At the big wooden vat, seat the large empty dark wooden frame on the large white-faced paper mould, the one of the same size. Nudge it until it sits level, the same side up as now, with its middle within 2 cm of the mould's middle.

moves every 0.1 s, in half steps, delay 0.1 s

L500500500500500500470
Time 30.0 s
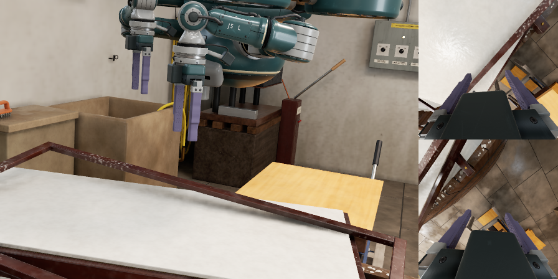C512 R456543589500600500461500592080e444500640 L491554507500600500461500592080e545502517

L504502499500504500500
L511506498501512502500
L520512494504522502500
L527518489505532504500
L530522487505538504500
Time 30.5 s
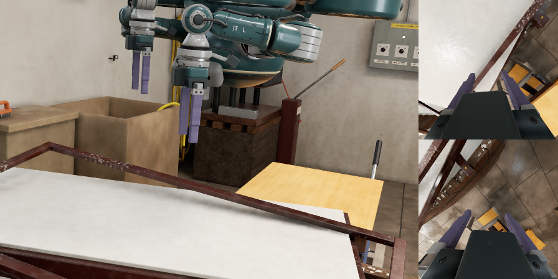C512 R456543589500600500461500592080e444500640 L494555506499600502470498595058e547502518

L531528489507540503500
L528530491507540503500
L524534493506540506500
L518536495506540506500
L515540497505540504500
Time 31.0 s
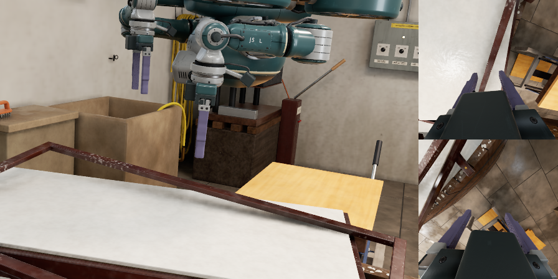C512 R457543589500600500461500592080e444500640 L500562503497600507503493600050e553502519

L510542501505540504500
L505542504505540504500
L503536505505534504500
L501526504504526502500
L501514502503514501500
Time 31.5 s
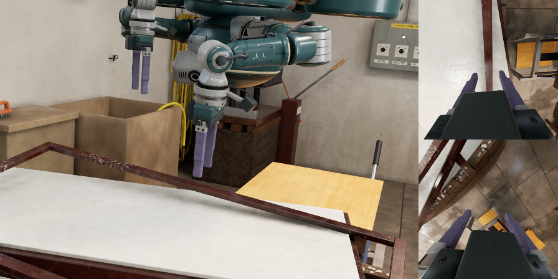C512 R456543589500600500461500592080e444500640 L502572504497599513534489593050e554503519

hold
hold
hold
L499522506
L498542508
L499548510
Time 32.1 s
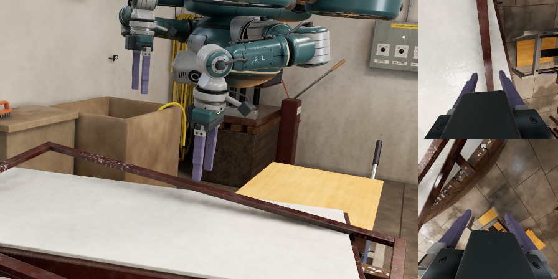C512 R457543589500600500461500592080e444500640 L502574504498599514538488592050e553504519

L501534504
L499518503
L500506500
hold
L500500500498500501460
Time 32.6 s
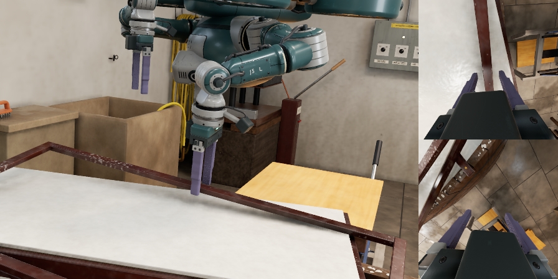C512 R457543589500600500461500592080e444500640 L502581506498599514538488592050e552505519

L500500500498500501460
L500500500500500500460
hold
hold
L500500500500500500460
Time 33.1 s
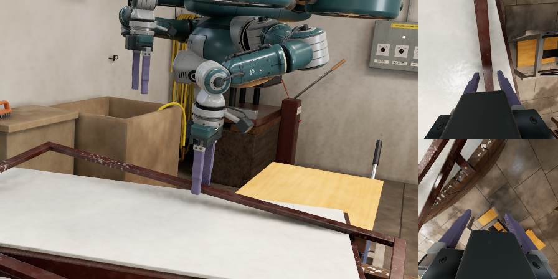C512 R456543589500600500461500592080e444500640 L502581505498599514537488592038e552505519

L500500500500500500467
hold
hold
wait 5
L501512502490500499500
L501522502480500499500
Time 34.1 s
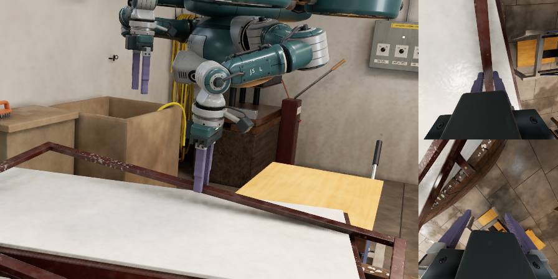C512 R457543589500600500461500592080e444500640 L502581505498599514537488592022e552505519

L499530503474500498500
L498526504477500498500
L489516509483498499500
L481506518493494500500
L465500531498488501500
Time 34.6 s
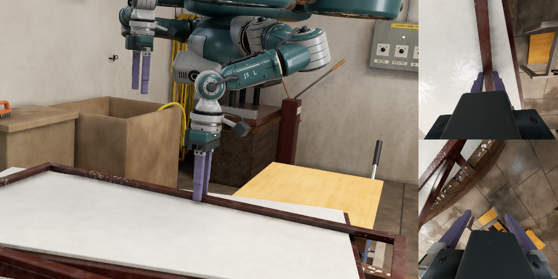C512 R457543589500600500461500592080e444500640 L502587507499600497537503593022e552505519

L453500541501482502500
L447500550501480502500
L448500549501480502500
L452500547501482502500
L454500543501484502500e459506496
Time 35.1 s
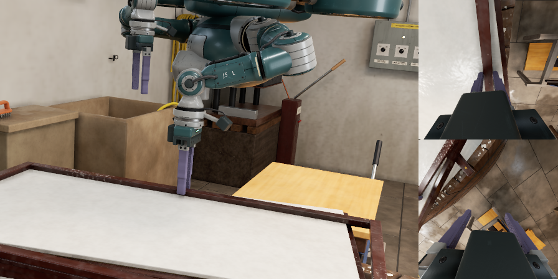C512 R457543589500600500461500592080e444500640 L492587516500600497525503597022e544508517

L464500536500486500500
L473500528500490500500
L483498521503494501500
L485494517507498500500
L488494515
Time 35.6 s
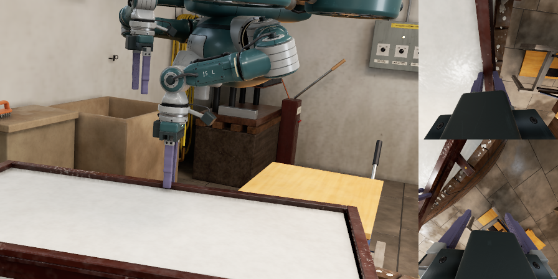C512 R457543589500600500461500592080e444500640 L484587524500600497516503599022e536510517

L493496512504502499500
L500500514503502501500
L504500514
L507502517
L506504516502502499500
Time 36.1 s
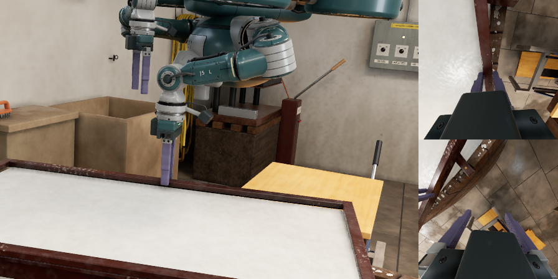C512 R457543589500600500461500592080e444500640 L483586528500600501517499599022e535510517

L505506511
L502510506500500500500
L503512505
L502512503500500500500
hold
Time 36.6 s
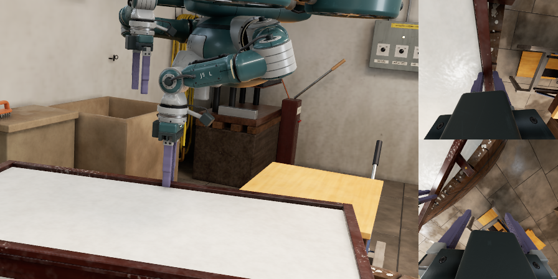C512 R456543589500600500461500592080e444500640 L483588529500600500517500599022e535511517

hold
hold
L502500503502500499514
hold
hold
hold
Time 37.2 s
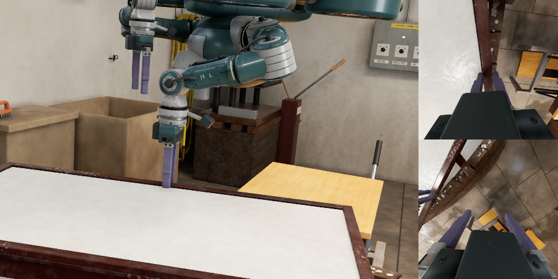C512 R456543589500600500461500592080e444500640 L483589529500600500517500598027e535511517

hold
hold
L499492498500500500540
L499474498500500500540
L500450500500500500536
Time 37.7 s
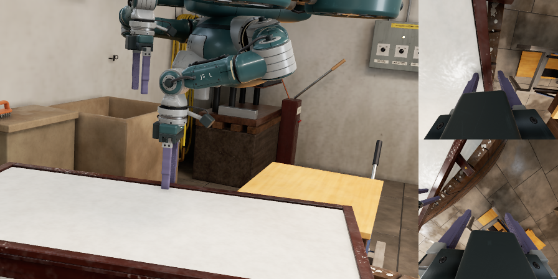C512 R457543589500600500461500592080e444500640 L483588529500600500517500599049e535511517

L500426500
L500412500
L500406500
L501414502
L500432500
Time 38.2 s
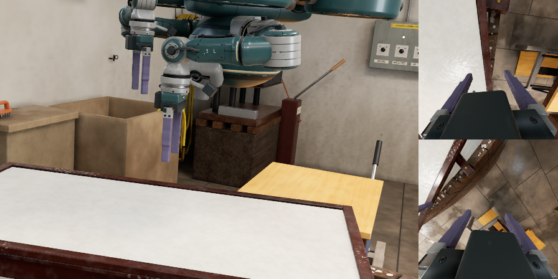C512 R457543589500600500461500592080e444500640 L483569529499600500517500599079e538506517

L502456499
hold
L500494500
hold
hold
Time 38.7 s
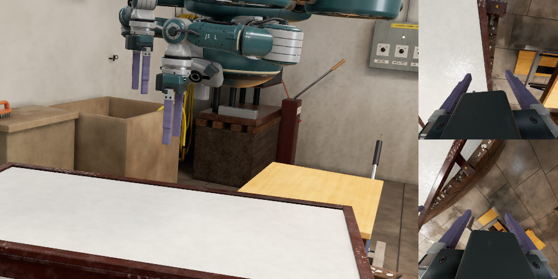C512 R457543589500600500461500592080e444500640 L483561529500600500517500599080e538504517

hold
hold
hold
hold
hold
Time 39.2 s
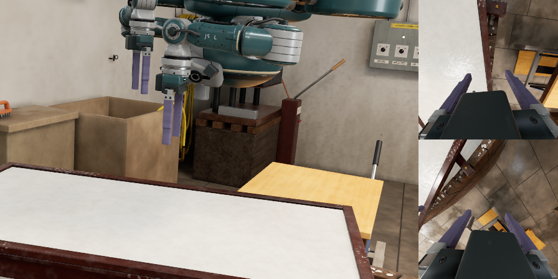C512 R457543589500600500461500592080e444500640 L483561529500600500517500599080e538504517

done
